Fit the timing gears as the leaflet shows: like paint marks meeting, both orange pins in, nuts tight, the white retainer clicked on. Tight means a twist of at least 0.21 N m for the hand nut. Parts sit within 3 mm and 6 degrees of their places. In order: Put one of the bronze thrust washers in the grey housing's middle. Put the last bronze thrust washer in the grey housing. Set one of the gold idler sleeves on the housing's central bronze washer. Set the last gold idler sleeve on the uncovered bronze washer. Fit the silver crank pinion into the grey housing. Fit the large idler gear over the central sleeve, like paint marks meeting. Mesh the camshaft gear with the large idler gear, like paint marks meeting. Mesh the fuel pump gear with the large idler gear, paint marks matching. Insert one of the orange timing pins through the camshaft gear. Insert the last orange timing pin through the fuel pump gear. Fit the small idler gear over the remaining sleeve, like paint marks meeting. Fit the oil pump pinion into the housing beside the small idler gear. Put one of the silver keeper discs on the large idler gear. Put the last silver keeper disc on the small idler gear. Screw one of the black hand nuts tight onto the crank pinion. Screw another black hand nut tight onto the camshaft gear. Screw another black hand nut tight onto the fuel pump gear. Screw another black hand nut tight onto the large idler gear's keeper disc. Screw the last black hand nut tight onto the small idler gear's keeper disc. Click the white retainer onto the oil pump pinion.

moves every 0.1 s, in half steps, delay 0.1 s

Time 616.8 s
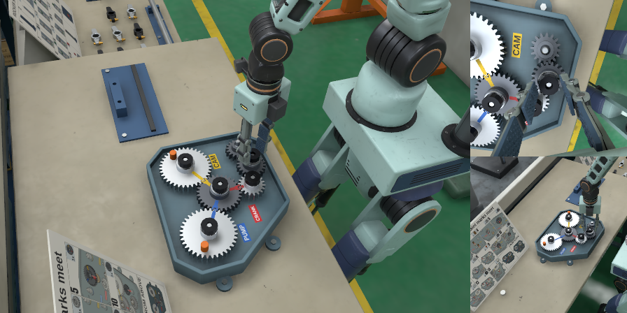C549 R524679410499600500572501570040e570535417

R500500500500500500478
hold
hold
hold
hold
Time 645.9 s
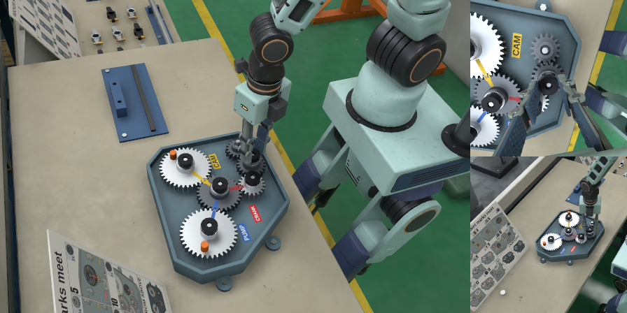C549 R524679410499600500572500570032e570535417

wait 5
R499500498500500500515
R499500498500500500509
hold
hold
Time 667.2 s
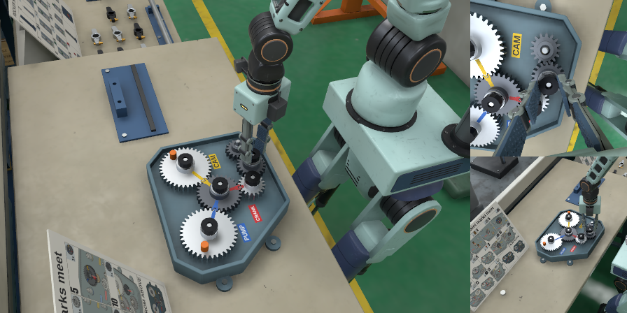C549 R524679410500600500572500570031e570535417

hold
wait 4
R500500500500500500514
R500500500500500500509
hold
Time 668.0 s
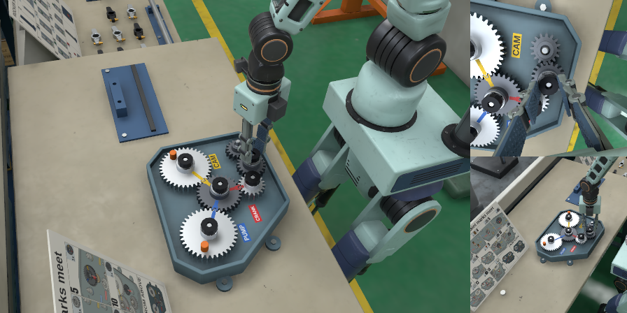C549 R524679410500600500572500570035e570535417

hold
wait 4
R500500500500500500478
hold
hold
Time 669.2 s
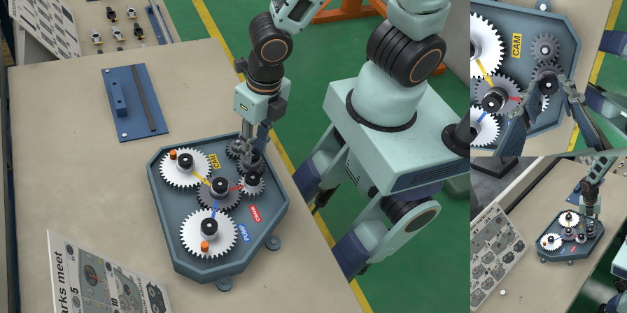C549 R524679410500600500572500570031e570535417

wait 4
R500500500500500500515
R500500500500500500509
hold
hold
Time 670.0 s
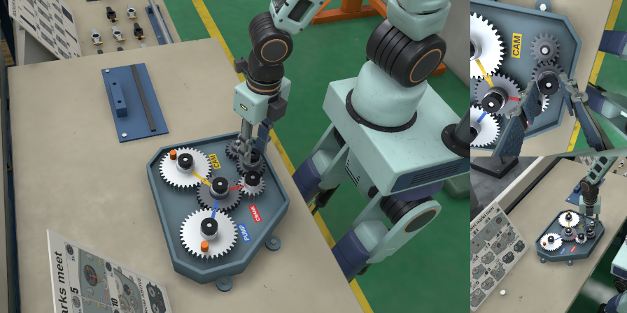C549 R524679410500600500572500570041e570535417

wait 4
R500500500500500500478
hold
hold
hold
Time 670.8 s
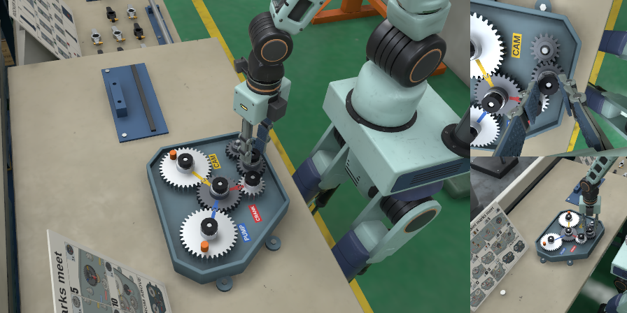C549 R524679410500600500572500570032e570535417

hold
hold
hold
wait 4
R500500500500500500515
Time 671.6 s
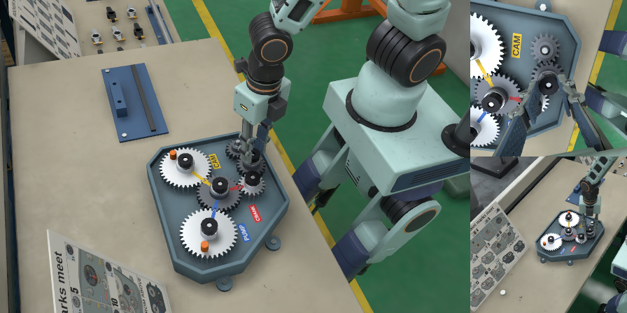C549 R524679410500600500572500570031e570535417

R500500500500500500509
hold
hold
hold
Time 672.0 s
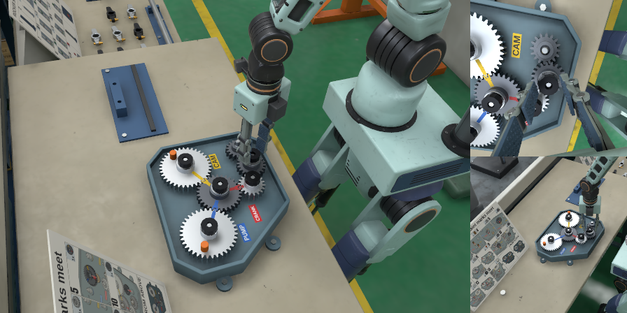C549 R524679410500600500572500570040e570535417

hold
hold
hold
R500500500500500500478
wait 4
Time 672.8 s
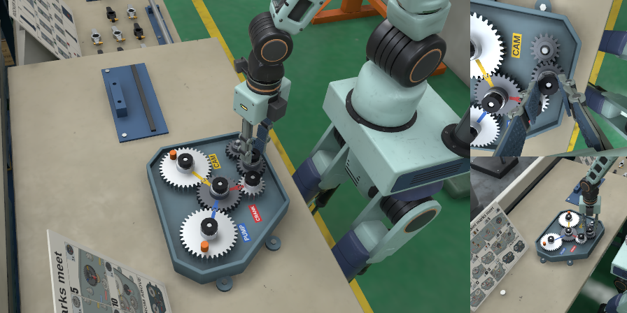C549 R524679410500600500572500570032e570535417

hold
hold
hold
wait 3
R500500500498500501514
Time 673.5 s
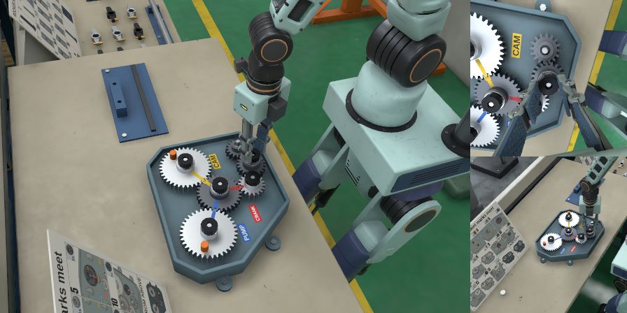C549 R524679410500600500572500570031e570535417

R500500500500500500509
R500500500500500500500
hold
hold
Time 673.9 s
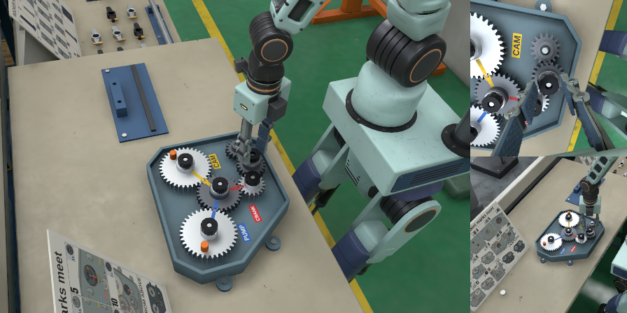C549 R524679410499600500572500570040e570535417

hold
hold
hold
R500500500500500500478
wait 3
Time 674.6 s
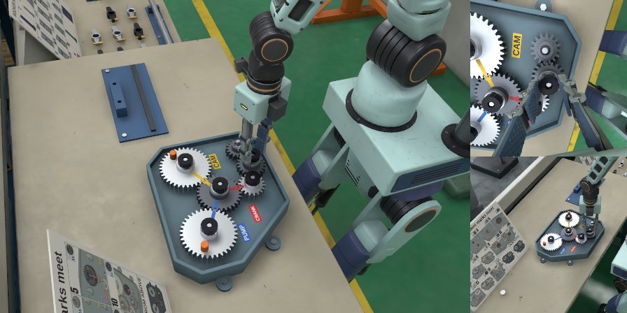C549 R524679410499600500572500570032e570534417

hold
hold
hold
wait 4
R499500498500500500515
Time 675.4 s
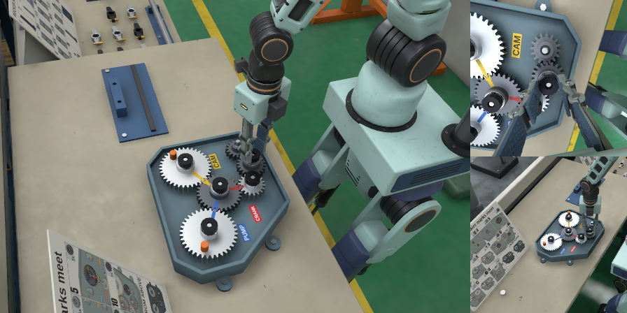C549 R524679410499600500572500570031e570534417

R499500498500500500509
hold
hold
hold
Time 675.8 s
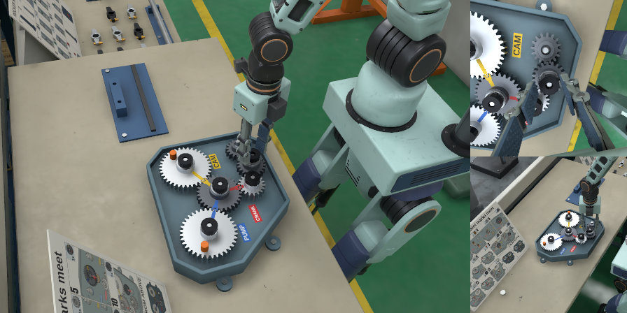C549 R524679410499600500572500570040e570535417

hold
hold
hold
R500500500500500500478
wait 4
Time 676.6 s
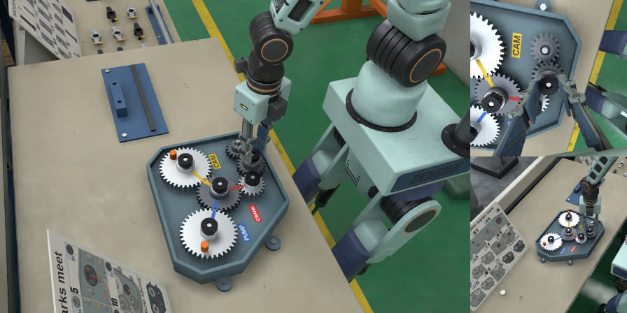C549 R524679410499600500572500570032e570535417

hold
hold
hold
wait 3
R500500500500500500515
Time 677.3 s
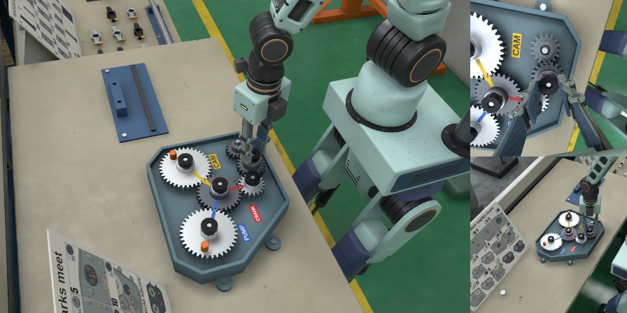C549 R524679410500600500572500570031e570535417

R500500500500500500509
R500500500
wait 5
R500500500500500500478
hold
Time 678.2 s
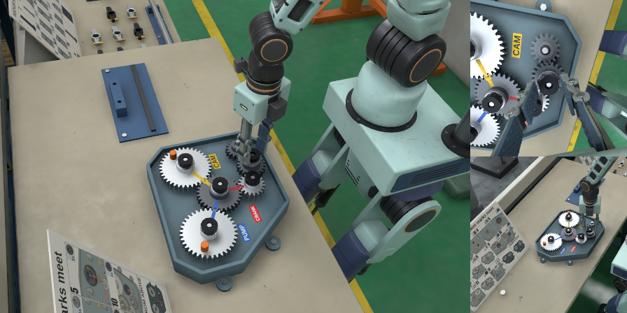C549 R524679410500600500572500570040e570535417

hold
hold
hold
hold
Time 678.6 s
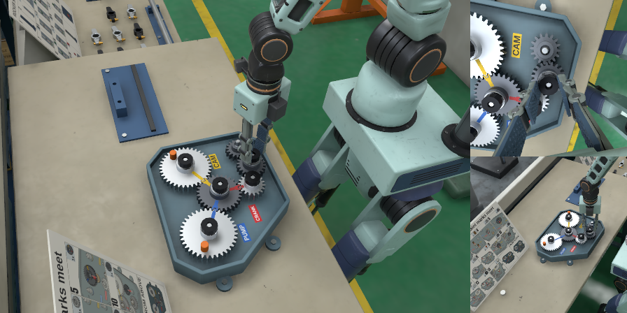C549 R524679410500600500572500570032e570535417

hold
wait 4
R499500498500500500515
R499500498500500500509
hold
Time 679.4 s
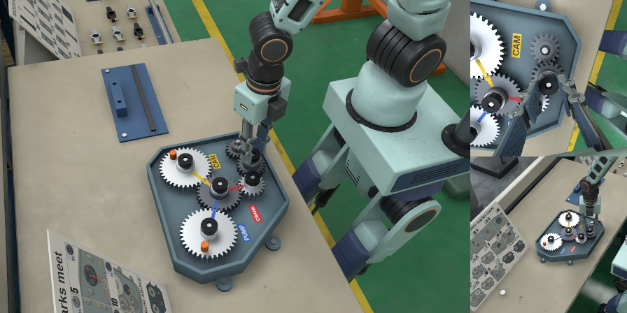C549 R524679410500600500572500570032e570535417

hold
hold
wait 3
R501500502500500500478
hold
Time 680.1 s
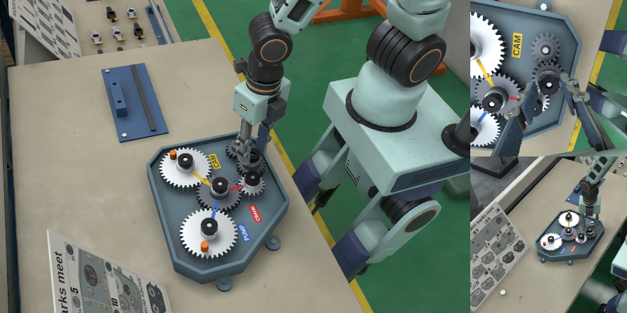C549 R524679410500600500572500570040e570535417

R500500500
hold
hold
hold
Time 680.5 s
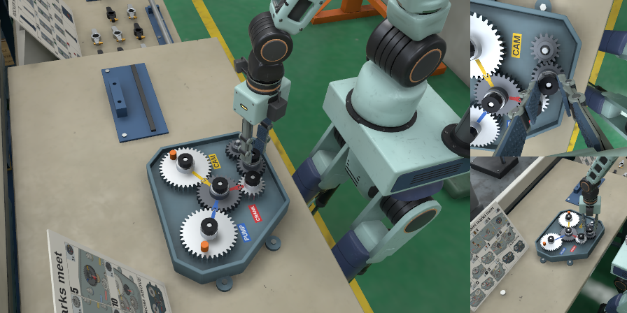C549 R524679410500600500572500570031e570535417

hold
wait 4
R500500500500500500514
R500500500500500500509
hold
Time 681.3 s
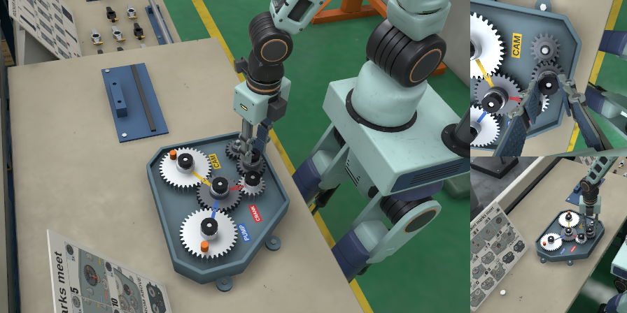C549 R524679410500600500572500570035e570535417

hold
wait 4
R500500500500500500478
hold
hold
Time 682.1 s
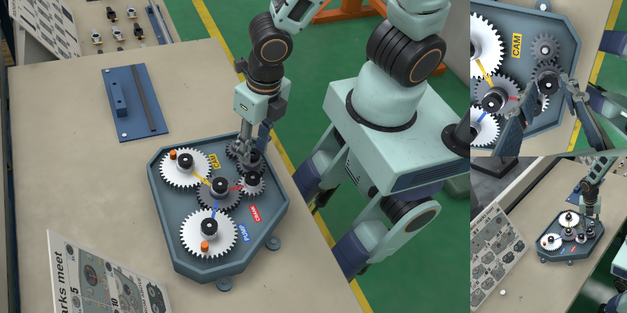C549 R524679410500600500572500570036e570535417

hold
hold
hold
hold
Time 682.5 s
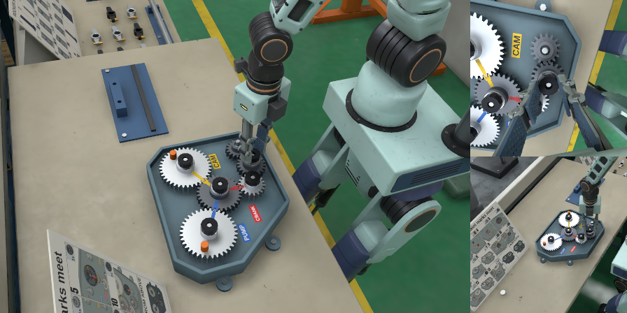C549 R524679410500600500572500570031e570535417

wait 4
R499500498500500500515
R499500498500500500509
R500500500
hold
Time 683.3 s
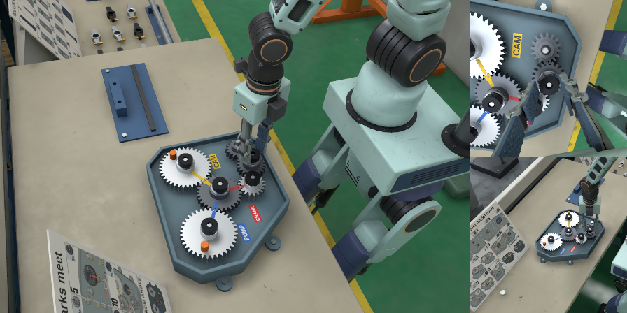C549 R523679410500600500572500570041e570535417

hold
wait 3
R500500500500500500478
hold
hold
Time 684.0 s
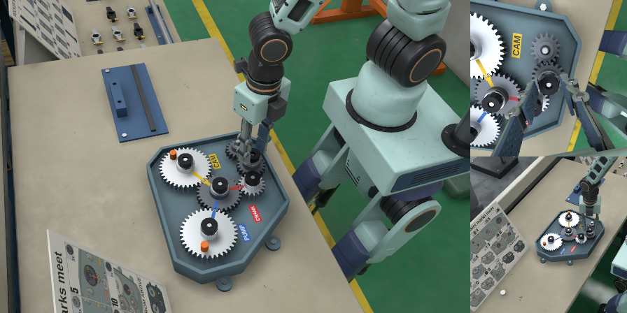C549 R524679410500600500572500570036e570535417

hold
hold
hold
hold
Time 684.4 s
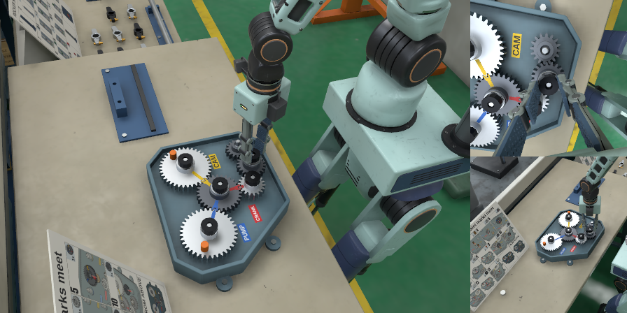C549 R524679410500600500572500570031e570535417

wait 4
R500500500500500500514
R500500500500500500509
hold
hold
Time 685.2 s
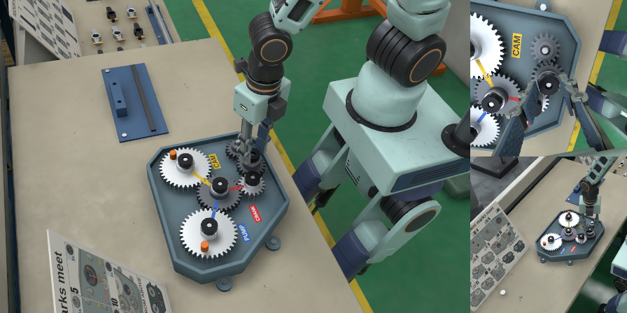C549 R524679410500600500572500570041e570535417

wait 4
R500500500500500500478
hold
hold
hold
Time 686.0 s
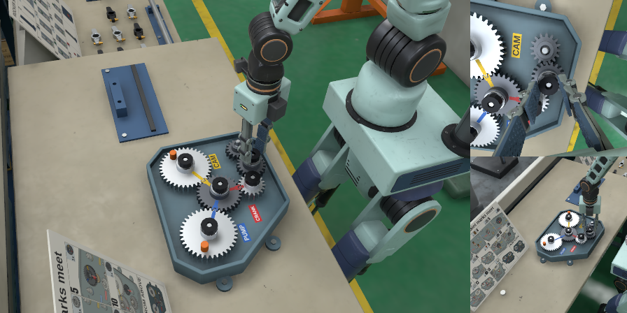C549 R524679410500600500572500570032e570535417

hold
hold
hold
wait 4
R500500500500500500515
